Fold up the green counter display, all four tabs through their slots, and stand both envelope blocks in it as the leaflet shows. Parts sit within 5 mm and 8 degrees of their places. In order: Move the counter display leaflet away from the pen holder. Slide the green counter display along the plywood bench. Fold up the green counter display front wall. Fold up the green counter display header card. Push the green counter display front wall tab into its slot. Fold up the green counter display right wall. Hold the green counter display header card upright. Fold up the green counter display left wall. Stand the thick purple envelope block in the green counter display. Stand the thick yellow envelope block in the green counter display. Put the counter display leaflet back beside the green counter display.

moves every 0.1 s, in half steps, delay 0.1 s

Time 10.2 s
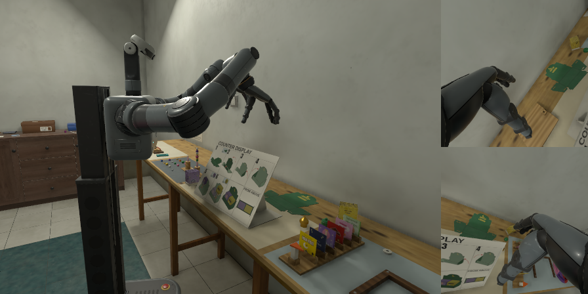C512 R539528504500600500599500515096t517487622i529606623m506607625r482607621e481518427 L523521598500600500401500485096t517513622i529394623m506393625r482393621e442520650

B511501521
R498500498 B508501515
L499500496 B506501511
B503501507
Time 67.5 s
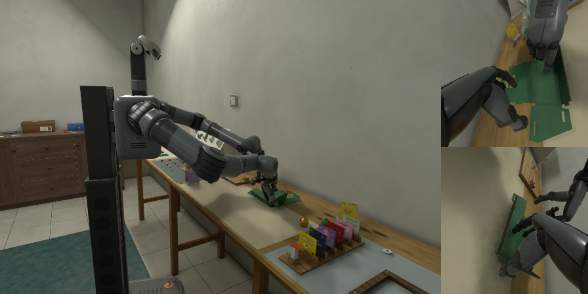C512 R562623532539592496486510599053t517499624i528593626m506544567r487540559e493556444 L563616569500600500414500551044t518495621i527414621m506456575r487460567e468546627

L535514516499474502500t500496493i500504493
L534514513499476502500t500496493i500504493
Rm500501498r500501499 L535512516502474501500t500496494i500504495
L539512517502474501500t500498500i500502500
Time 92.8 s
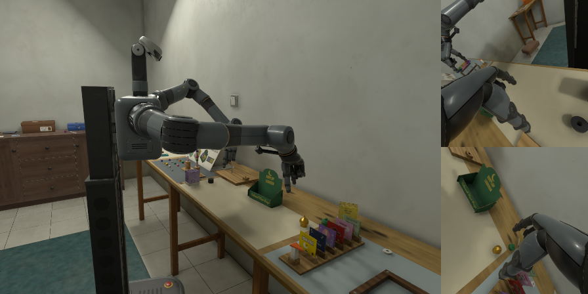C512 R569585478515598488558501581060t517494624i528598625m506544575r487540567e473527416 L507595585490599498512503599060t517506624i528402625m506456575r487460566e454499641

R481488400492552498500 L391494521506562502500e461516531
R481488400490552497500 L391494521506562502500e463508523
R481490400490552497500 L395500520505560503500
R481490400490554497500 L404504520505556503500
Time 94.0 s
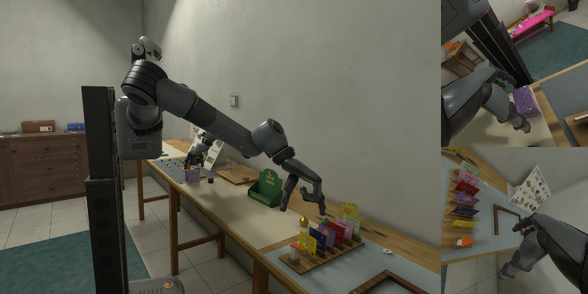C512 R556577411490593465597501476060t517494624i528598625m506544575r487540567e454497415 L466603596493599512578498562060t517506624i528402625m506456575r487460566e441505650

R441496418491552504500 L499500502
R437498419491552504500
R436500421491550504500
R435498418493550504500
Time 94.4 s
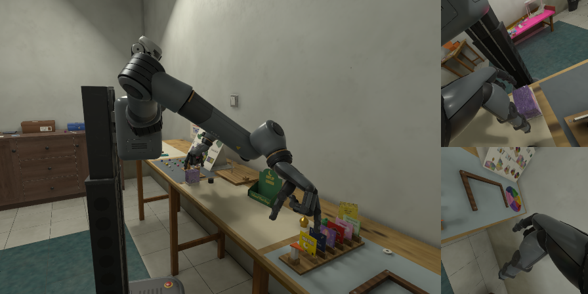C512 R543576392476590465581499441060t517494624i528598625m506544575r487540567e452493416 L466603596493599512578498562060t517506624i528402625m506456575r487460566e441505650

R435498418493552504500
R435500418491550504500
R438500421493548504500
R441500426493546504500
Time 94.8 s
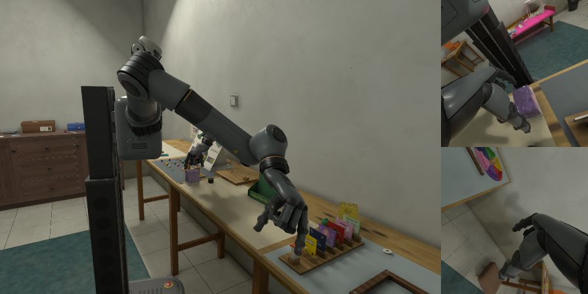C512 R529575374461588472553496415060t517494624i528598625m506544575r487540567e452493417 L466603596493599512578498562060t517506624i528402625m506456575r487460566e441505650

R453500442493536504500
R468500458495526503500
R483498479498514501500
hold
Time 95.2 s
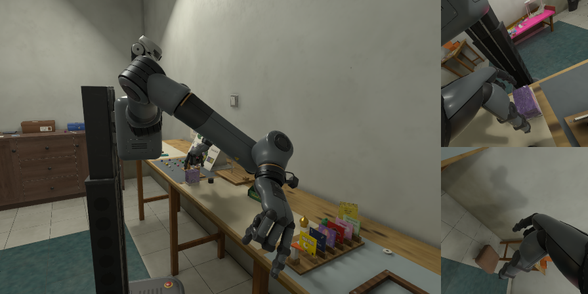C512 R518575361453586480528493404060t517494624i528598625m506544575r487540567e453496415 L466603596493599512578498562060t517506624i528402625m506456575r487460566e441505650

hold
hold
R500500500
hold
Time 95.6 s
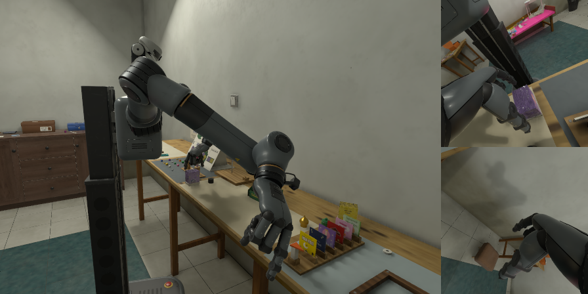C512 R517575361452586481526493404060t517494624i528598625m506544575r487540567e453496415 L466603596493599512578498562060t517506624i528402625m506456575r487460566e441505650

hold
R496498499 L498498499
R496496501 L496496499
hold
hold
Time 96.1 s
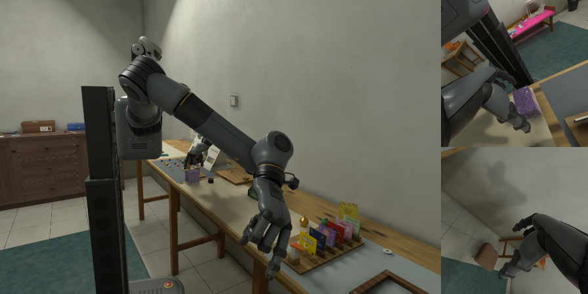C512 R517575361452586481526493404060t517494624i528598625m506544575r487540567e453495416 L465603595493599512578498562060t517506624i528402625m506456575r487460566e441505650

hold
L494504500
R500500500 L487508501t500499500i500503500
L487516503
L491522502t500493501i499508501m500500499r500500499
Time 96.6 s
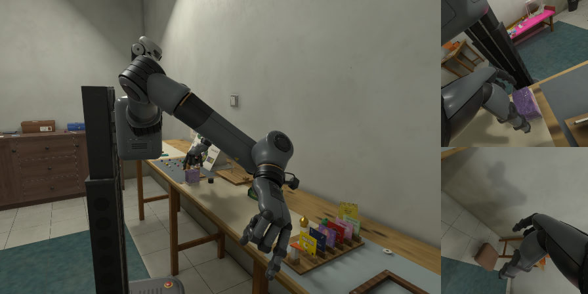C512 R517575361452586481526493404060t517494624i528598625m506544575r487540567e453495416 L464604595493599512578498562059t517506624i528403625m506456575r487460566e440505651

L496524501t500498499i500501500m500500501r500500501
L498524499t500496501i500506501m500500499r500500499
L500520500t500502499i500497499m500500501r500500501
L500514500501500498500
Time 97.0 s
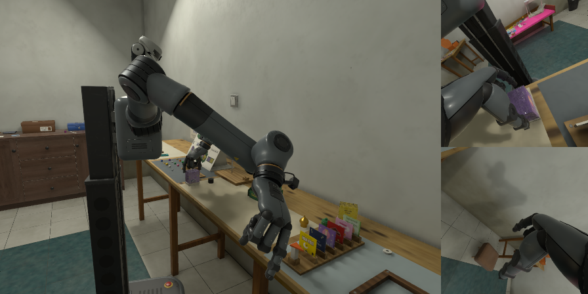C512 R517575361452586481526493404060t517494624i528598625m506544575r487540567e453495416 L463609596493599512578498562053t517501624i528408625m506456575r487460567e442507651

Lt500501499
hold
L500500500
Lt500495500i499508497
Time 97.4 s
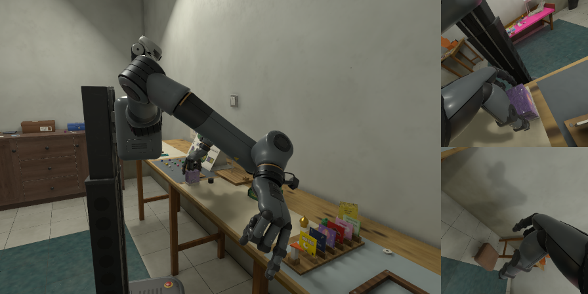C512 R517575361452586481526493404060t517494624i528598625m506544575r487540567e453495416 L463610596493599512578497562055t517502624i528405625m506456575r487460567e442508651

Lt500491496i499513490
Lt500488489i499514486
Lt500489486i500503495
Lt501489497i500503505m500500499r500500499
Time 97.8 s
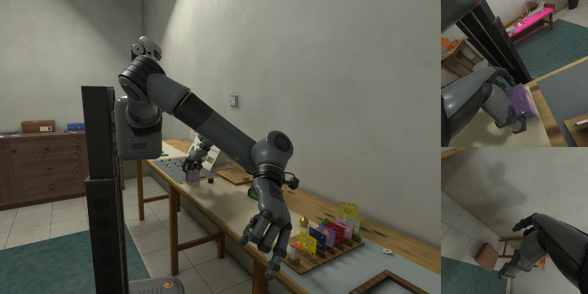C512 R517575361452586481526493404060t517494624i528598625m506544575r487540567e453495416 L463611596493599512578497562041t517494617i527416614m506456575r487460567e442508651

Lt501492508i499511506m500500497r500500497
Lt501491510i498520501
Lt501488505m500500497r500500497
Lt502482497i499516495m500500497r500500497
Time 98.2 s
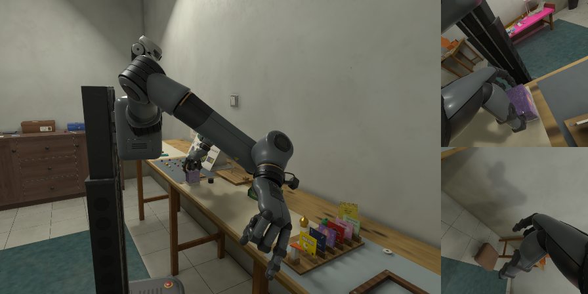C512 R517575361452586481526493404060t517494624i528598625m506544575r487540567e453495416 L463610596493599512578497562041t516495622i527418620m506456573r487460564e442508651

Lt503480496i499514495m500500497r500500497
Lm500500497r500500497
Lm500500497r500500497
Lt503484498m500500497
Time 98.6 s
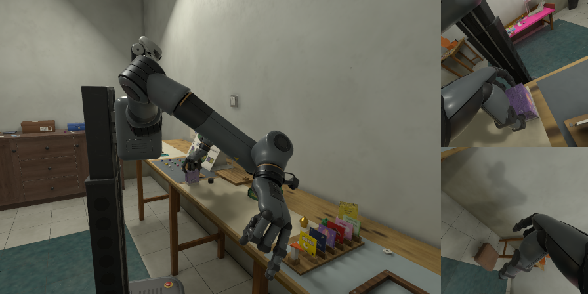C512 R517575361452586481526493404060t517494624i528598625m506544575r487540567e453495416 L463611596493599512578497562040t516492621i527415618m506456569r487460561e442508651

L500496500m500500497r500499497
L500490500
L508484492500496500500m500500497
L522484479500486500500m500499498r500499499
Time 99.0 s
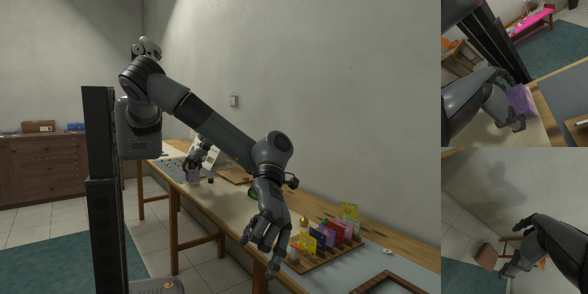C512 R517575361452586481526493404060t517494624i528598625m506544575r487540567e453495416 L463609596493599512578498562040t516493620i527416618m506456565r487459557e442508651

L536486464500476500500
L550490453500468500500
L557494449500464500500
L557496449500464500500
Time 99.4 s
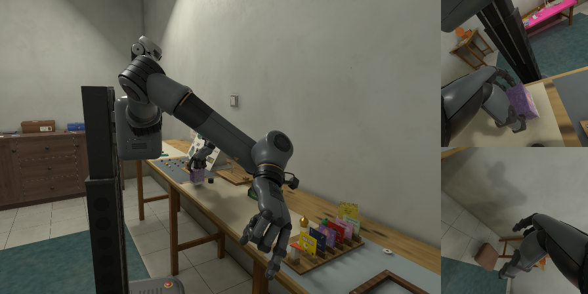C512 R517575361452586481526493404060t517494624i528598625m506544575r487540567e453495416 L472607587491599511565497576041t516493620i527416618m506455564r487458557e446508649

L559498458498464499500
R498500499 L559500472499462498500e520504487
L558502484499462498500
L556502490501464498500
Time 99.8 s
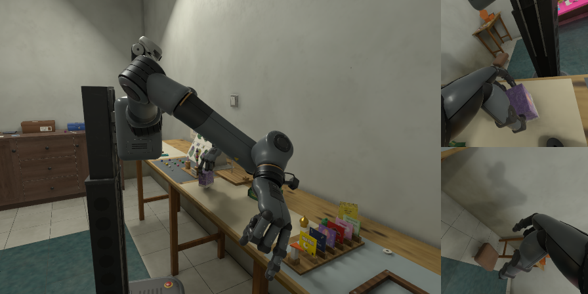C512 R517575361452586481526493404060t517494624i528598625m506544575r487540567e452495416 L484607579488599508541498591041t516493620i527416618m506455564r487458557e452510646

L555502494500464500500
L559500495498464499500
L555502494499466498500
L549506494501470498500
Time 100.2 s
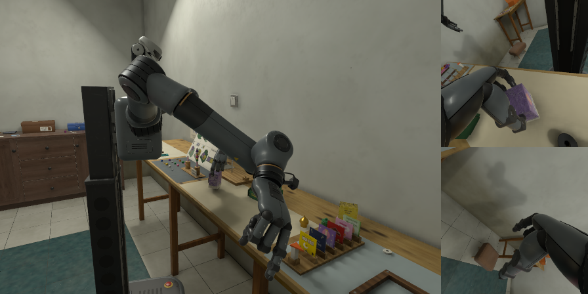C512 R517575361452586481526493404060t517494624i528598625m506544575r487540567e452495416 L497607577486599504516498599041t516493620i527416618m506455564r487458557e454512645

L534508497500478500500
L517512498500488500500
L506514500
L502512501
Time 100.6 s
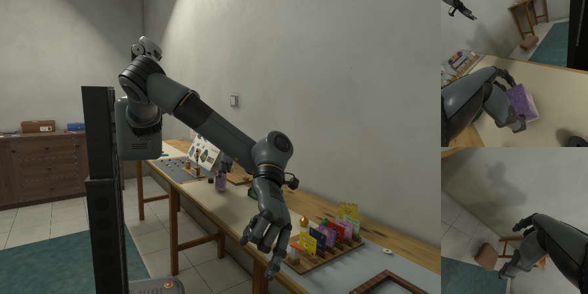C512 R517575361452586481526493404060t517494624i528598625m506544575r487540567e452495416 L503609576486599503502498600041t516493620i527416618m506455564r487458557e456514644

L500506500501500498500
L498502499
L498500499
hold
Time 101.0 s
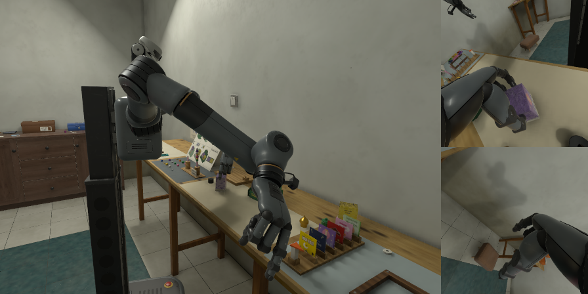C512 R517575361452586481526493404060t517494624i528598625m506544575r487540567e452495416 L503611576486599503502497600041t516493620i527416618m506455564r487458557e456515644

hold
L500502500t504483499r500499500
L500504500t503487499i499512498
L500504500t501496500i500504500r500500499
Lt499500501i500499501r500501500
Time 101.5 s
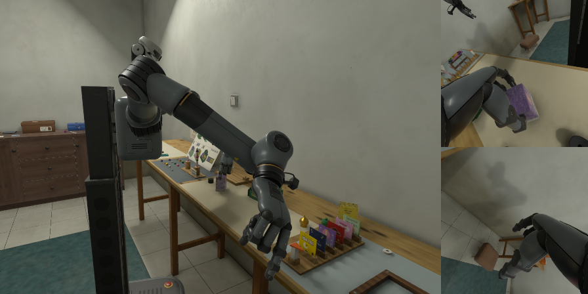C512 R517575361452586481526493404060t517494624i528598625m506544575r487540567e452495416 L503611576486599503502497600041t517494620i527416617m506455564r486457557e456515644

Lt499501502i500499502
Lt500501504i500498504
Lt500502503i500499504
Lt500504502i500495506m500500502r500500502
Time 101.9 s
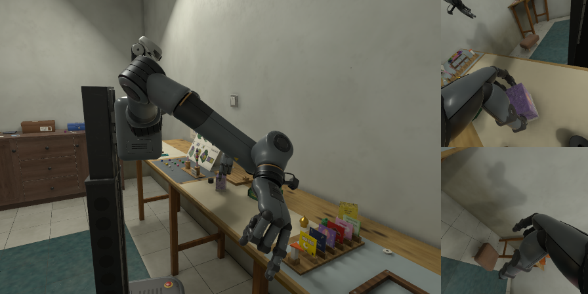C512 R517575361452586481526493404060t517494624i528598625m506544575r487540567e452495416 L503612576486599503502497600045t516496623i527414621m506455564r487458557e456515643

Lt500503500i500494503m500501505r500501505
Lm500502507r500502506
Lt501501500i500498500m500501507r500501506
Lm500500506r500500505
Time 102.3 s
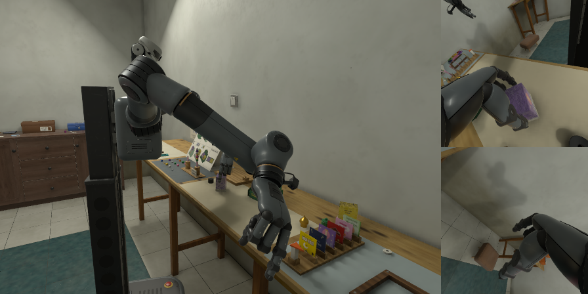C512 R517575361452586481526493404060t517494624i528598625m506544575r487540567e452495416 L503612576486599503502497600050t516499624i528408625m506457570r487460562e456515643

hold
Lt500501500i500499500r500500502
L500498500
L500496500t500503500i500497500m500500501
L498492499500500494500t500505500i500496500
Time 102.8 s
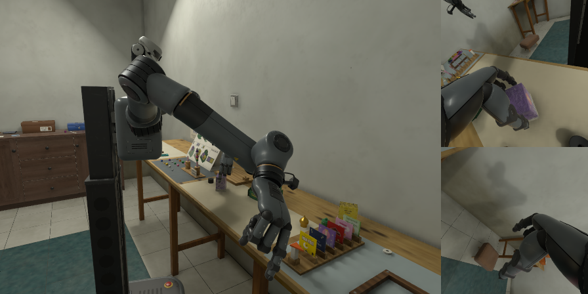C512 R517575361452586481526493404060t517494624i528598625m506544575r487540567e452495416 L503612576486599503502497600052t517501624i528406625m506456574r487460566e456515643

L498488501497500487500
L495482503496500476500
L493478502494500467500
L493478502493500463500
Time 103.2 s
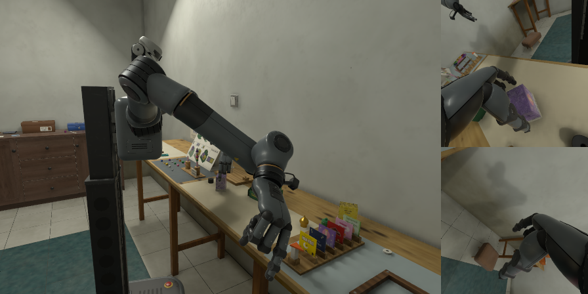C512 R517575361452586481526493404060t517494624i528598625m506544575r487540567e452495416 L503609576496600501502499600059t517505624i528402625m506456575r487460566e452514646

L493482502494500461500
L493486502494500459500
L493488502493500457500
L493490502492500459500
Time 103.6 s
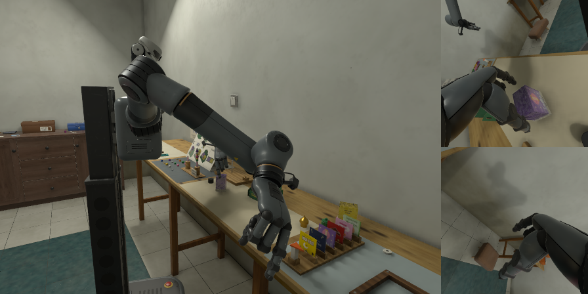C512 R517575361452586481526493404060t517494624i528598625m506544575r487540567e452495416 L503605577525597497502503600060t517506624i528402625m506456575r487460566e439514653

L493490502493500463500
L496494501495500472500
L498496501499500481500
hold
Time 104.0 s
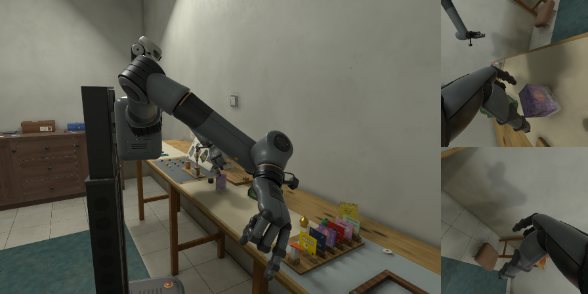C512 R516575361452586481526493404060t517494624i528598625m506544575r487540567e452495416 L502602577550586492503507600060t517506624i528402625m506456575r487460566e426519657

L500500500499500498500
hold
hold
L498512499502500501500
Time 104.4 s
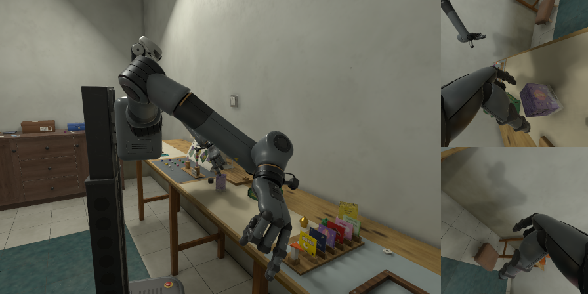C512 R517575361452586481526493404060t517494624i528598625m506544575r487540567e452495416 L503602577554584492503508600060t517506624i528402625m506456575r487460566e424521658

L497524497t500498500i500503500
L497530497502498499500t500497501i500504501
L497532497t500491501i499509501m500500498r500500498
L498526499t500501500i500501500m500499500r500500501
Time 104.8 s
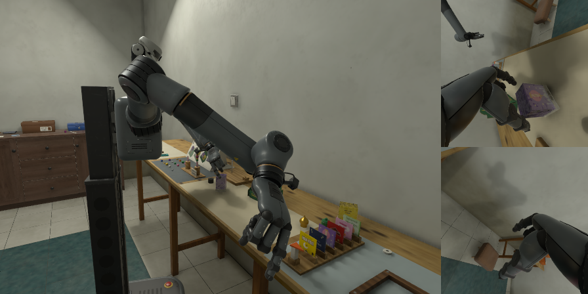C512 R517575361452586481526493404060t517494624i528598625m506544575r487540567e452495416 L502606576554584493503506600057t517504624i528405625m506456575r487460566e426523658

L499518502t500495500i500505500m500500499r500500499
L500508500t500503499i500496499m500500501r500500501
Lt500499500i500502500
Lt500503499i500496499
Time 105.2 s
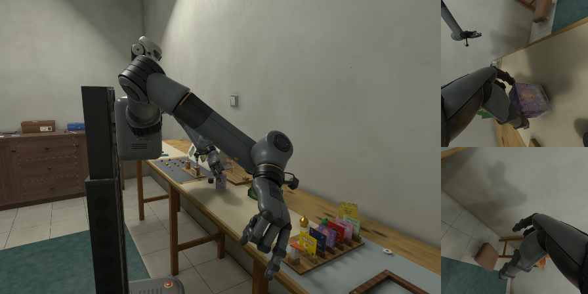C512 R517575361452586481526493404060t517494624i528598625m506544575r487540567e452495416 L502610576554584494503506600050t517500625i528409625m506456574r487460566e426526658

Lt500500499i500502500
Lt500495498i499507493
Lt500491493i499512487
Lt500487486i499510486
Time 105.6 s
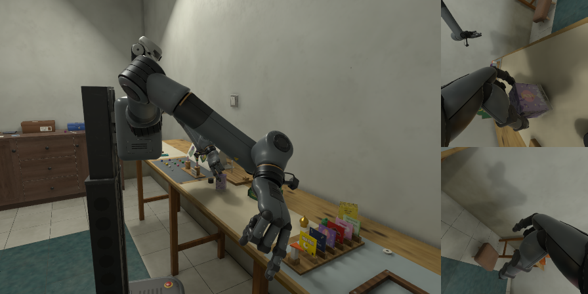C512 R517575361452586481526493404060t517494624i528598625m506544575r487540567e452495416 L502610576554584494503506600046t517498623i527414622m506456575r487460566e426526658

Lt500489491i500500502
Lt500490502i499506507m500500498r500500498
Lt501492509i499516505m500500497r500500497
Lt501491508i498521499
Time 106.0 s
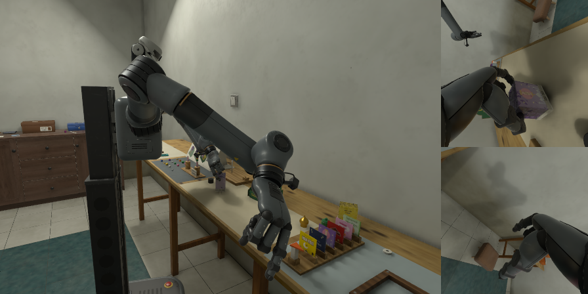C512 R517575361452586481526493404060t517494624i528598625m506544575r487540567e452495416 L502610576554584494503506600040t516491617i527413620m506456574r487460565e426526658

Lt503486503i499518495m500500497r500500497
Lt503481497m500500497r500500497
Lt503479496i499513495m500500497
Lm500500497r500500497
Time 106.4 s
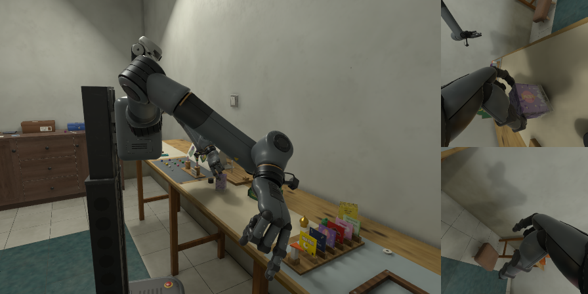C512 R517575361452586481526493404060t517494624i528598625m506544575r487540567e452495416 L502610576554584494502506600041t516495621i527418619m506456570r487460561e426526658

Lt503482498m500500497
hold
L500492500t503485498m500500497r500499498
L498482499
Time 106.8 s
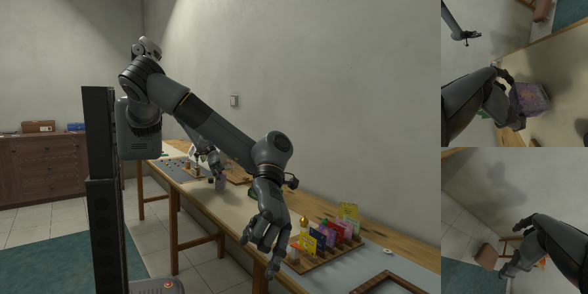C512 R517575361452586481526493404060t517494624i528598625m506544575r487540567e452495416 L502610576554584494503506600040t516493620i527416618m506456567r487460559e426526658

L496466501
L492448500m500499498r500499499
L485426500
L485416496500496500500
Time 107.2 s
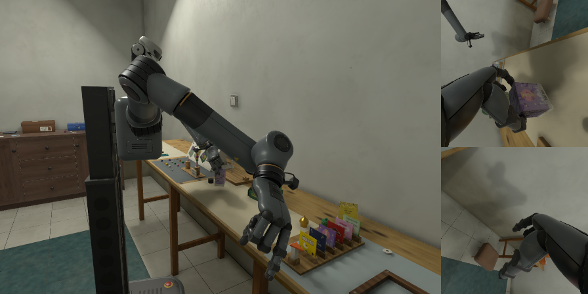C512 R517575361452586481526493404060t517494624i528598625m506544575r487540567e452495416 L501601576554584494503506600041t517494620i527416618m506455564r487458557e424520658

L505430481500486500500
L529450462499478502500
L543470454498476501500
L550482453498476499500
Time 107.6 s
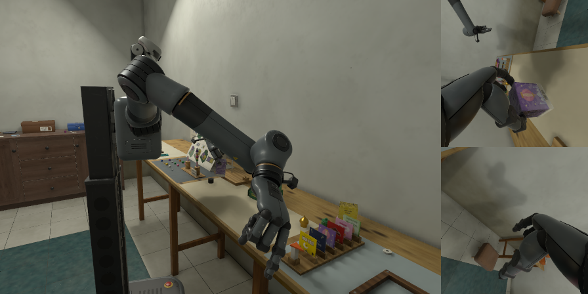C512 R516575361452586481526493404060t517494624i528598625m506544575r487540567e452495416 L503588571554584500491506599041t517494620i527416618m506455563r487458557e427507655

L552488452500472500500
L560484446502466499500
L565484443502464499500
L565486441501464498500e575446381
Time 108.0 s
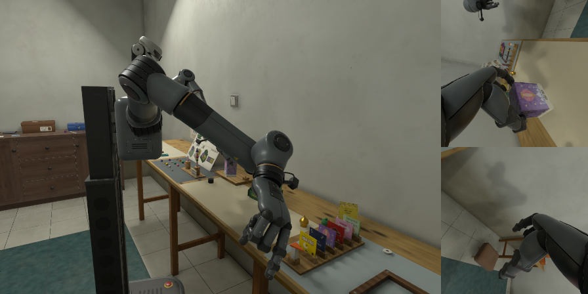C512 R517575361452586481526493404060t517494624i528598625m506544575r487540567e452495416 L515586561553584512469506595041t517494620i527416618m506455563r487458557e450486637

L563486440501466498500e558472398
L564486438501464498500e551490410
L565488441501464498500e546504419
L564492447501468498500e540512428
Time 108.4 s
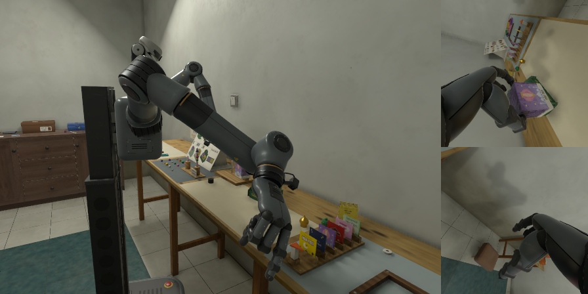C512 R517575361452586481526493404060t517494624i528598625m506544575r487540567e452495416 L530583549548584527445505583041t517494620i527416618m506455563r487458557e464478614

L558500460498474499500
L550510482498484499500
L541516503498492499500e523534500
L527518514e517536521
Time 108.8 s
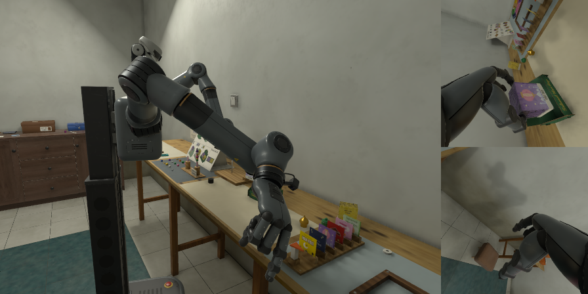C512 R517575360452586481526493404060t517494624i528598625m506544575r487540567e452495416 L542584544543583535432505573041t517494620i527416618m506455563r487458557e471481601

L517512513e511526522
Le505514512
L500500500
hold
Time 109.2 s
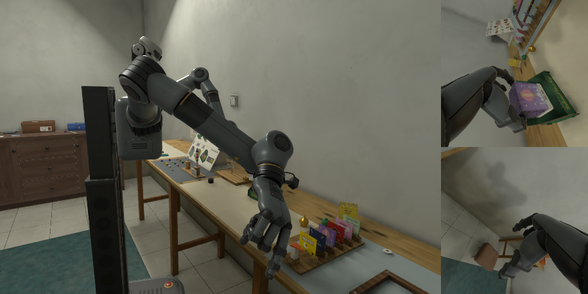C512 R517575361452586481526493404060t517494624i528598625m506544575r487540567e452495416 L545587546543584534431506572041t517494620i527416618m506455563r487458557e473486604

hold
L503506505500502500500
L510516511500504500500
L516528517500506500500
